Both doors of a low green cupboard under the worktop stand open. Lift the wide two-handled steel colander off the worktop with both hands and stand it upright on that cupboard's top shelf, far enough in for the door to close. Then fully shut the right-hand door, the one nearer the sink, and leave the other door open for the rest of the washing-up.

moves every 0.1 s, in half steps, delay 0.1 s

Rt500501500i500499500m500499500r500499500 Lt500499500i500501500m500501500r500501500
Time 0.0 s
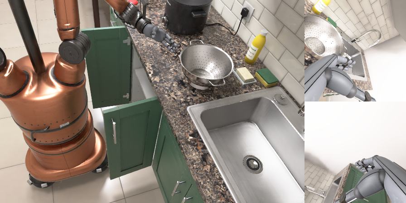C550 R406655330593482532535523409081t513490603i518589604m503590605r489590602e329612392 L524639442520482404411456489080t513510603i518411604m503411605r489410602e429595483

R508500506499496502500t500512501i500488501m500488500r500488500 L499498502504502500500t500489501i500512501m500512500r500512500
R519500517498492506500t500512501i500486501 L497496503509504499500t500488501i500514501r500512500
R532500526494486510500t500514500i500487500m500488500r500489500 L495494507514504497500t500486500i500513500m500512500r500511500
R544500535490480513500t500512500i500489500m500488500r500489500 L494494508520506498500t500488500i500511500m500512500r500512500
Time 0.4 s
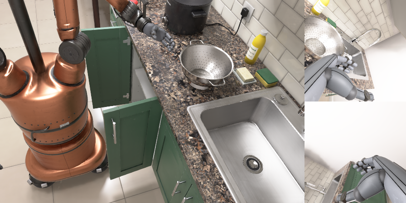C550 R409656332592485536538523410064t513501604i518576605m503579605r489579602e330612392 L523639442518487403410457489065t513500605i518424605m503421605r489421602e428595483

R554502542489476515500t500512500i500490500m500488500r500488500 L494492510525510497500t500488500i500510500m500512500r500512500
R563504546488474519500t500506500i500495500m500493500r500490500 L495492513528510494500t500494500i500505500m500505500r500510500
R570502551485472520500t500505500i500496500m500495500r500495500 L496492516529510493500t500495500i500504500m500505500
R572502551482472518500t500504500i500497500m500499500r500498500 L496494516529510493500t500496500i500503500m500502500
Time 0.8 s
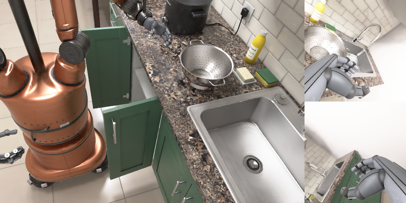C550 R421657342585501553552521417042t513512604i518566605m503567605r490566602e334611392 L522638445512505401408463487042t513488604i518434605m503432605r490434602e425595482

R574502552482474516500t501515498i500491499m500496499 L496494514530510491500t501485498i500509499m500505499
R575502553480474516500t500505499i500496499 L496496516529510488500t500495499i500504499m500502499
R577502554479474515500t500497500i500502500m500499500 L497496518527510487500t500503500i500498500m500501500
R579502555479476515500 L500498520528510486500
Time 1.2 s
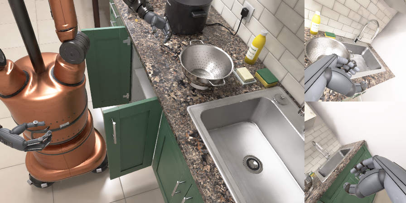C550 R437658355571520568566516426028t513521603i518560605m503563605r490565602e341610391 L521638448506526404404473487028t513479603i518440605m503437605r490435602e423595481

R581502555478476512500 L502500520528510486500
R583500556476476512500 L502500520528510484500
R584500559474478511500 L504502521527510481500
R584502559473478508500 L506504522527510481500
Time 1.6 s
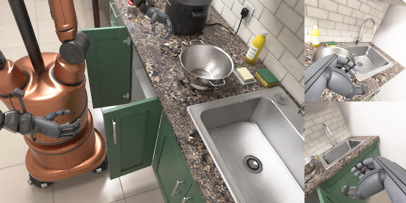C550 R453659366557536574576512436036t513515604i518564605m503564605r490565602e352610390 L521638452503544410402486489036t513485604i518436605m503436605r490435602e423595480

R583500561472478506500 L508506523527510481500
R583500561471480503500 L510506524526510480500e509498499
R585500561471480503500 L510508524524510480500e511498500
R585502561471480501500 L512510524524510480500e510500506
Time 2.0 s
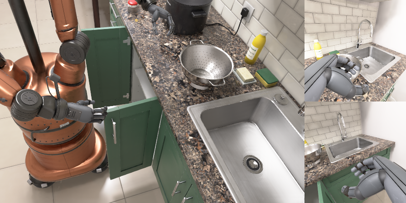C550 R473660380541557572586502449037t513515604i518564605m503564605r490565602e366611391 L523640458505562422400504497037t513485604i518436605m503436605r490435602e424595480

R582502562470482498500 L515512526524512480500
R582500564469482496500 L517512527524512480500
R581498566470482494500 L518514525522512479500
R579500565470484494500 L520516526522512479500
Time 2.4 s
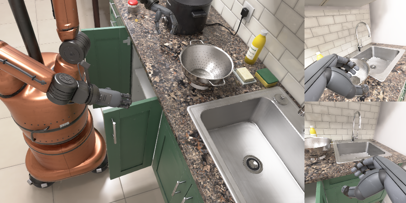C550 R489661392532570564592492462037t513515604i518564605m503564605r490565602e381613396 L526643464509573432402518506037t513485604i518436605m503436605r490435602e427595483

R578500567469484491500 L522518526522512479500
R577500571470484490500 L522518524521512481500
R575500570471486486500 L525518523521512481500
R574500572472486484500 L527520524521512481500
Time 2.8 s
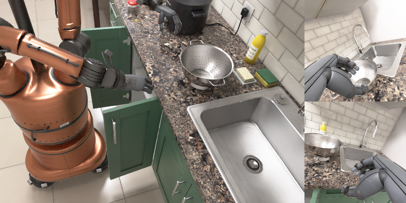C550 R508661409530582548595478479037t513515604i518564605m503564605r490565602e395616404 L532648470516582445408533521037t513485604i518436605m503436605r490435602e432595486

R571500573470484483500 L529522525520512482500
R568500576471484481500 L531524524520514484500
R565500577474486480500 L532524522520514484500
R562500575474486480500 L535524521520512484500
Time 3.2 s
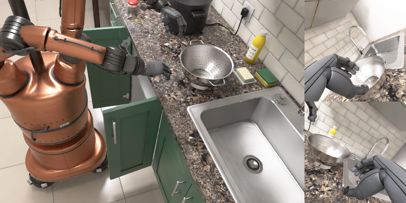C550 R524662424536587533593463497037t513515604i518564605m503564605r490565602e408622413 L539653476523587456416540536037t513485604i518436605m503436605r490435602e440596487

R557500576474486478500 L535524519519512486500
R557500578475486477500 L536524517518512488500
R550500573479488478500 L534522516516510492500
R541500567482488480500 L531520513516510494500
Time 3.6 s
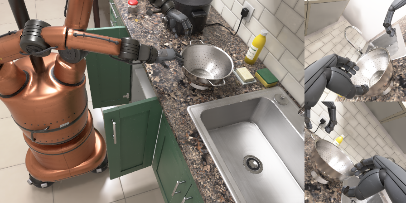C550 R537662441547586521585450515037t513515604i518564605m503564605r490565602e418631423 L547659480528590466424543549037t513485604i518436605m503436605r490435602e451597486

R532500554485490483500 L526518511513508495500
R524500540488492486500 L521514507509506495500
R514498523493496491500 L511506505
R504498510 L504502502
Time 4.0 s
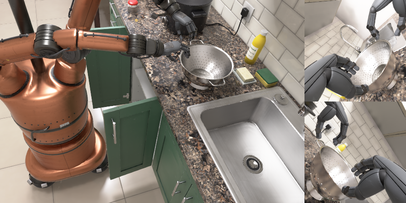C550 R544662451555582516578443525037t513515604i518564605m503564605r490565602e424639430 L552662483530591471428541556037t513485604i518436605m503436605r490435602e460599483

R499498502
L500500500502500501500
hold
L498498499
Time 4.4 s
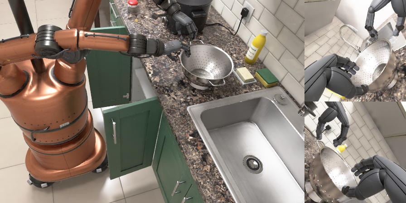C550 R545662452556581515577442526037t513515604i518564605m503564605r490565602e424640430 L553662483530591472428540557037t513485604i518436605m503436605r490435602e461600482

R502508501 L499508497
R507524503 L505524493501498503500
R511538505499502502500 L508538490
R513546505t500501500i500499500m500499500r500498500 L509544489t500499500i500501500m500501500r500501500
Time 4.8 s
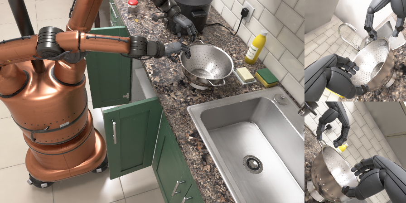C550 R546666452556581515577442526037t513515604i518564605m503564605r490565602e425642430 L553666482529592473427539556037t513485604i518436605m503436605r490435602e463600482

R513546505t500505500i500495500m500495500r500495500 L508546490t500495500i500505500m500505500r500505500
R514546502r500495500 L510546491502500501500r500505500
R512540503i500495500m500495500r500495500 L508540492i500505500m500505500r500505500
R507530503t500503500i500495500m500495500r500495500 L507530494t500497500i500505500m500505500r500505500
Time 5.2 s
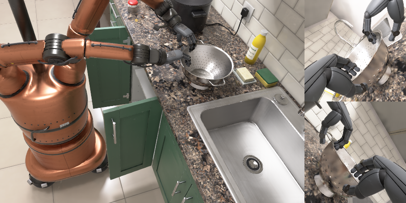C550 R549676453555582515578443526028t513519604i518560605m503560605r490560602e428649432 L555676480528592474427539557028t513481604i518440605m503440605r490440602e470603479

R504518502t500503500i500495500m500495500r500494500 L503518497t500497500i500505500m500505500r500505500
Rt500503500i500495500m500495500r500494500 Lt500497500i500505500m500505500r500505500
Rt500504500i500495500m500495500r500494500 Lt500496500i500505500m500505500r500506500
Rt500504500i500495500m500495500r500494500 Lt500496500i500505500m500505500r500506500
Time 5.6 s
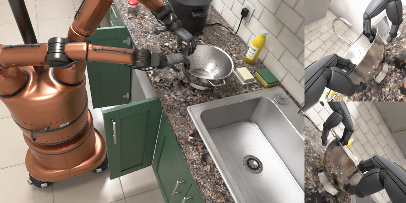C550 R550679453556582515578443526019t513522604i518554605m503554605r490554602e429654432 L556679479528592474427539557019t513478604i518446605m504446605r490446602e473604477

Rt500504500i500495500m500495500r500494500 Lt500496500i500505500m500505500r500506500
Rt500504500i500495500m500495500r500499499 Lt500496500i500505500m500505500
Rt500504500i500495500m500495500 Lt500496500i500505500m500505500r500500499
Rt500504500i500494500m500495500 Lt499496500i500505500m500505500
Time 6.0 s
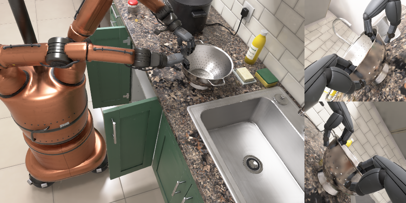C550 R550679453556582515578442526009t513527604i518548606m503547605r489550603e429653432 L556679479528592474427539557008t513474604i518452605m504453605r489451603e473604477

Rt500504500i500499500m500495500 Lt499496500i500505500m500505500
Rt499504500 Lt500496500m500500499
Rt499504500i500501499m500499499 Lt500499500m500501499
Rt500502500i500499499m500498499r500501500 Lt501488495i499508496m500505497r500501500
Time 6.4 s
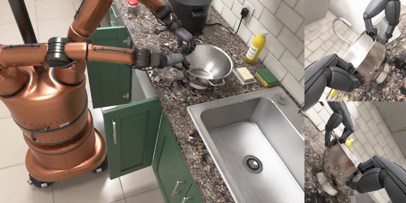C550 R550679453556582515578443526002t513531605i518547606m503544606r489550602e429653432 L556679479528592474427539557002t513470605i518457606m503455606r489450602e473604477

Rt501512496i499491497m500494497r500499500 Lt503477489i499514493m501509496r500502499
Rt503522489i499485494m501490495r500498499 Lt504471485i498517491m501511495r500503499
Rt504529484i499481492m501488494r500496499 Lr500503499
Ri498482491 Li500517491
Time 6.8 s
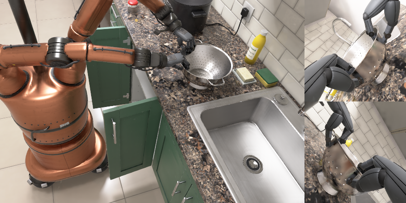C550 R550679453556582515578443526000t513533604i519544605m504543606r489550601e429653432 L556679479528592474427538557000t512468603i517459605m505457605r489451601e473604477

Lm499510494
R499498502m498488493r501497499
hold
L498496499
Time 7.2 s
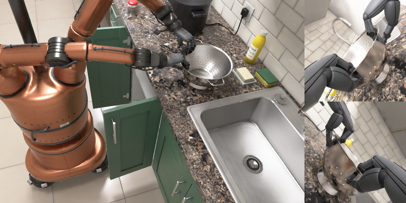C550 R550679454555582515578443526000t513534604i518544605m504543606r490549601e429653433 L556679479528592474427539557000t512468604i517459605m501457605r489452601e473604477

hold
Rm502489494
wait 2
R500486494 L500486496
R497470486500502500500 L498472488498500504500
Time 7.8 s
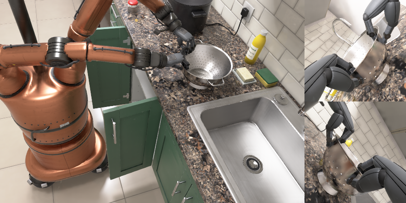C550 R550679454555582515578443526000t513534604i518544605m503543606r490548601e429653433 L556679479528592474427539557000t511468604i517459605m501457605r489452601e473604477

R486454477502502505500 L489456480499500508500
R471442471504502512500 L474444474501500513500
R452436469504504521500 L454438470500500520500i499515492m503511494r501503499
R437434469506504528500 L438438472501502524500
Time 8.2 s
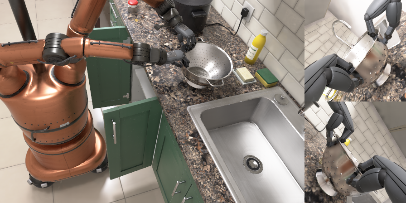C550 R546671449550585515581447524000t513533604i518544605m503542606r490548601e427647431 L553671475522594473425534557000t511468604i517459605m501457605r489451601e464600481

R425438473507504531500e455416499 L426444474502502527500e424484521
R419444475504504532500e454424502 L420450478501502529500e432486508
R415448480503504534500 L417456481500502530500
R412454483503504534500 L413462485500500532500
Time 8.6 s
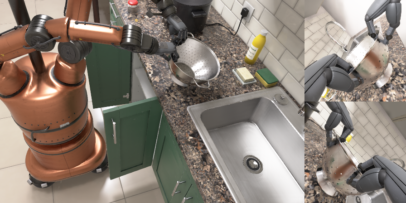C550 R530659444530594518592467520000t513534604i518544605m503542606r490548601e418630431 L538659469503597474422518559000t511468603i516459605m502456605r490451602e448597486

R410464488503502534500 L408470492498500530500
R407470494502502531500 L406476498497500527500
R407476500501502529500 L403484503496500524500
R404484506499500528500 L401492509497498523500e433500494
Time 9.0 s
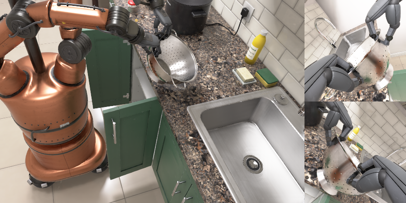C550 R513651441508598520598488517000t513534604i518544605m503543606r490548601e408617431 L520653466485595474420504560000t511468603i516459605m502456605r490451602e434595486

R406494513498500525500 L400500517496498520500e432504491
R408500518497500523500 L402508522495498517500e433508494
R409510525496498520500 L405518530494496515500e435512495
R413520531496498520500 L409524536495496513500
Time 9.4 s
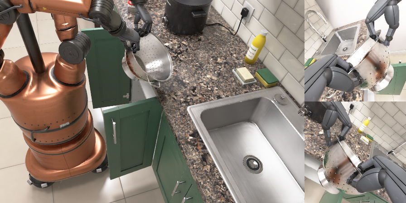C550 R489649444487597520598510517000t513534604i518544605m503543606r490548601e395606433 L496653469469590471420492559000t511467603i516458605m502456605r490451602e419596486

R420532536497496518500 L413534542495494511500
R429542540498496516500 L420544547497494507500
R440552545498496514500 L431554551500494506500
R450562548499494513500m502488492 L442562556500494506500
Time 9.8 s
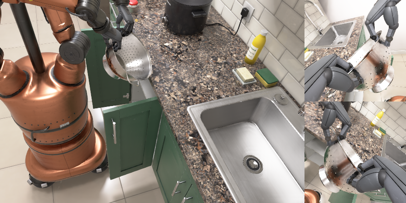C550 R471656452474595518596523519000t513534604i518544605m503543606r490548601e384600436 L477660477464587466419488557000t511467603i516458605m502456606r490451602e406600485

R461572551501492513500 L455570557500494504500t506474486m502512493r500504498
R472580551502494512500e514506523 L465576559503494503500e516498518
R486584550501494509500 L478580558504492502500e530496528
R493588547501492507500 L486584555504492500500
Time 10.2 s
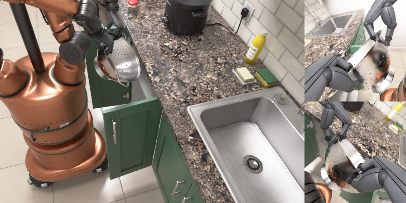C550 R462669462465592517592531523000t513534604i518544605m501543606r490548601e383600440 L467673487462585465417486554000t512467603i517458605m503456606r490451602e405601488

R501592544503492508500 L496586552506494500500
R510594539504494506500 L502584548506494500500
R518596536504494506500t503526486i498482491 L509586545509496499500
R521596533505494504500 L515586541510496498500
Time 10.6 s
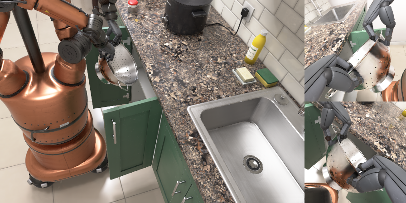C550 R461690473458589517589536529000t513534604i518544605m501543606r490548601e393605443 L465694498463586465415484550000t512467603i517458605m504456606r489451602e414602499

R526594526504494502500 L522584535510496498500
R531596519504494500500 L527584529512496496500
R536596513506494500500 L533582525512496496500
R540596508507494499500 L537582520513496495500
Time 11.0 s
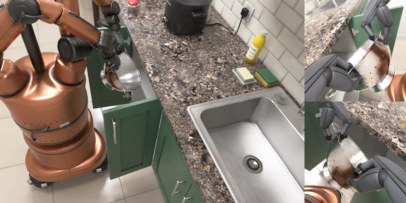C550 R466710480455588517586537534000t513534604i518543605m501543605r490548601e407616444 L469713505464588469414482547000t512467603i517458605m504456606r489451602e423609514

R544594503509492495500 L540580512516494494500
R546594498508492492500 L542576509516494492500
R550590490507492488500e550586478 L544574503515494489500
R553588487509490484500m503487493r500499500e544590473 L548572498517492485500
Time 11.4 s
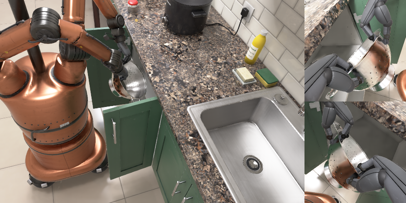C550 R476730482456588520585533541000t513534604i518544605m501543605r490548601e421633440 L477731507468592476412481543000t513467603i517458605m504456606r489451602e431620527

R558584481508488480500 L549568492518490484500
R559580477507486477500 L548564488517490481500
R562574476505486472500 L549560486516490476500
R564568477503486467500 L551558487515488474500t505475487r500506498
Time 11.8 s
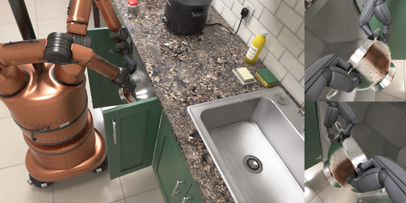C550 R488748479466591522584519551000t514534604i518544605m504543606r490548601e429653434 L488747504479597484408486536000t513467603i517458605m504456606r489450602e439633537

R562556480500488463500t501526486m501488493r500498499 L551552491513490475500
R560548486496490464500 L552546495510494476500
R556538491491494464500 L551542502507496477500
R552532495491500464500m502487492 L549536507505498478500r501507497
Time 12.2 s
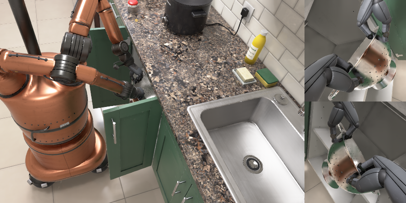C550 R502761476487597520581499559000t514534604i518544605m502542606r490547601e431672429 L500759500497600491405500530000t513467603i517458605m504456606r489450602e442653545

R546526499490502466500 L546530510505500483500
R539526501491504470500t502529484i498483491m502491494 L542528513504502484500t504471485i499515492m500509495r501504499
R534538506492504477500 L543538516504502486500
R527546507494504482500 L540542514504502491500
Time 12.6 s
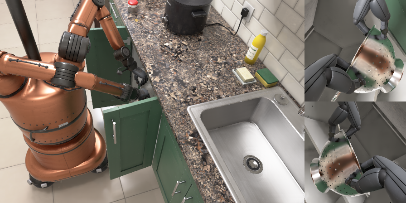C550 R511763475510598514579483559000t515529604i518541604m503540605r490547601e431679429 L507764501510599492406512531000t513474604i517463603m503461603r489454601e441665547

R521548507 L533538509t504462483i499510495m501503498r500502499
Ri499488495m502494497
hold
hold
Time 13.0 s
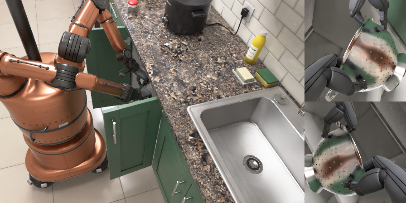C550 R515763474517598510580480557002t513524605i517538602m503538603r490547601e431681430 L511768502511599495406512532000t511479605i517468600m503464601r490455600e443669547

R499542519 L514512504
R500552520e493552497 L514520502e476540505
R500566520e495570496 L514534502e477554503
R500578522e495580496 L514544502e485558505
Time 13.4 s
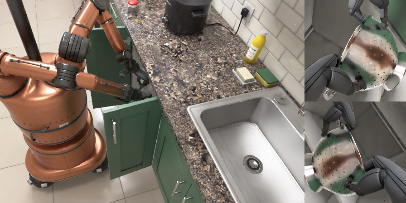C550 R515764473516598510580481557002t512522605i517536603m504537603r490546601e431681430 L511769502512599495406513532000t510478605i516468601m503464601r490456600e442671548

R503568523e494574498 L514544502t508461483e490552502
R502548520t512541482i500497497m500499499r500499500 L517538496e495546502
Rt512542482 L519530495e495540502
Ri500499499 Le499534502
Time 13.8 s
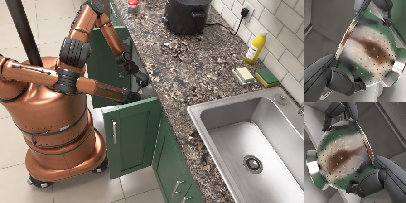C550 R515771473517598510580481557000t504521605i516529599m504533601r490546600e431688430 L510773503512599494406513531000t508479605i516470600m504465601r490456600e440675548

R503538523r500499500
hold
hold
R499526517r500499500 L515518495
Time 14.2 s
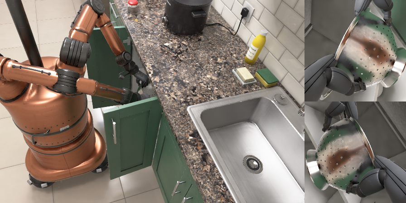C550 R515771473517598510580481557000t504521605i516529598m504533601r490544600e431688430 L510773503512599494406513531000t508480605i516470600m504465601r490456600e440675548

R495512511 L508504497
R494494504 L502488496
R490476498r500499500 L493472497
R488460493t510539483i500496497m500497498 L484458498m501503498r501503499
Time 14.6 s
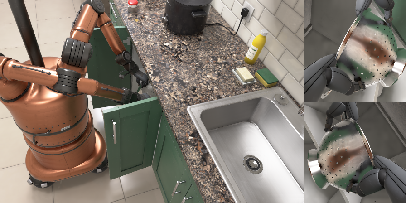C550 R513771473515598510580482558000t506523605i516531600m504535602r490544600e431685427 L510772503512599494406513531000t508477605i516468601m503463602r489454601e439674548

R486454488t510537484i499493496m500495497 L478454500t509464484i499508495m501505497
R488464488t510533485i499490494m500491495r501497499 L482462501t509467485i499511493m502507496
R492472488i499489493 L486472503
R498484490m500490494 L491484505t508468485
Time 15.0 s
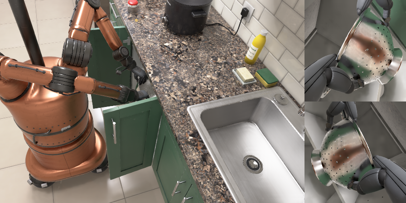C550 R511762471517598511579480558000t506528604i517535602m505539604r490546602e430677421 L507763503513599494406515532000t508473605i517465602m504461603r490453602e434666547

R503492493 Lm502509494
hold
hold
R513502501502500496500 L510502513502500496500
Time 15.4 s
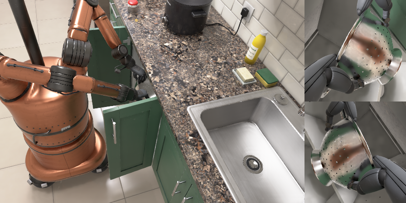C550 R510760471517598511578480559000t506528604i517535602m503539604r490545602e429675420 L506761503514599493407515532000t508473605i517465602m504461603r490453602e432664547

R520506510502502494500t509531486m501489493 L519506517502500494500
R526512515503502493500 L526510522502498494500
R528518516504500491500i499488492 L528514522502498494500
R527524513503500493500 L524520521503500493500i499513492
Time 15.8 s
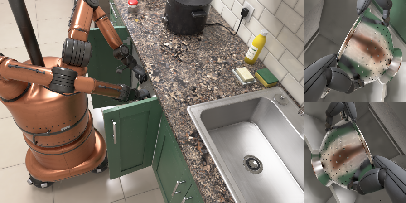C550 R513761473520597512578477558000t506528604i517535602m504539604r490545602e430679422 L509762505517598494407518532000t508473605i517465602m505461603r490453602e433667547

R523528512503502493500 L520526519505500493500
R516528509 L514526514
R510524502502500496500 L507522509502500496500
R504518500500500496500 L502518505
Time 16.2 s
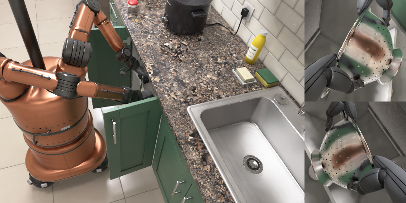C550 R518766476524596514577473558000t506528604i517535602m504539604r490545602e430689426 L514767508520598496408521533000t508473605i517465602m505461603r490453602e434674548

R501514498 L500512504
L500506504t508469486i499514491
R502502496t508531486m500489492r500497499
hold
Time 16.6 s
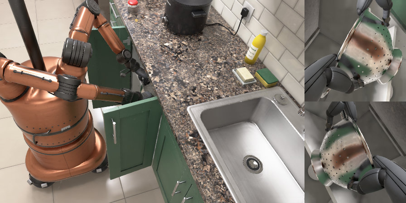C550 R519770477525596514576471558000t506528604i517535601m504539604r490545602e430693426 L515771508522598496408522533000t508473605i517465602m505461603r490453602e433678548

hold
L500498500500500500500
Ri499487491
hold
hold
L500498500
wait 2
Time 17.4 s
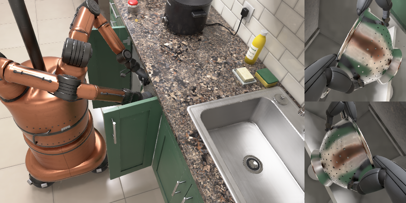C550 R519770476525596514577471558000t505528604i517535601m504539603r490545602e430693426 L515771508522598496408522533000t508473605i517465602m505461603r490453602e433678548

hold
Rt508530487m501488492
Lt504484495i499508495m499505497r500502499
Lt499500500i500501500m500501500r500501500
Lt500502500i500498500m501498500r500498500
L499500502t501503499i500494501m502496500r500495500
Lt502507499i501485501m501490501r500488500
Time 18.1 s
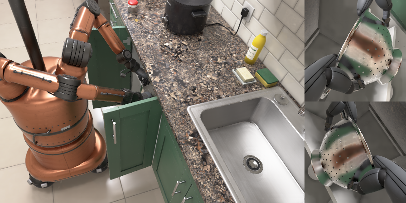C550 R519770476525596514577471558000t505528604i517534601m503539603r490545602e430693426 L515770508522598496408522533001t508476605i517464603m505461603r490452602e433678548

Lt503512499i500481502m500482502r500484500
Ri499487491m501487491 Lt503507500i500481502m499485502r500490500
Lt502501500m498489501r500497500
hold
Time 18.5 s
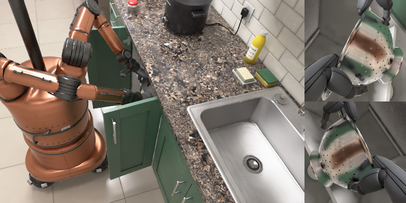C550 R519770476526596514576471558000t505528604i517534601m504538603r490545602e430693426 L515771508522598496408522533028t511485604i517445605m505444605r490437602e433678548

Lt501498500m499497500
R500498500502500501500
Lt501499500i500499500r499500500
L497494497500498500500
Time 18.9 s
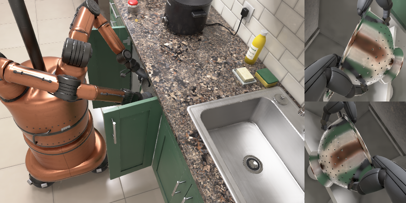C550 R519770476525596514576471558000t505528604i517534601m504538603r490545602e430693426 L515771508522598496408522533031t512483604i517440605m504439605r490438602e433678548

L493488495499496502500
L490482487498490504500
L487476479495484507500
L487472475492482510500
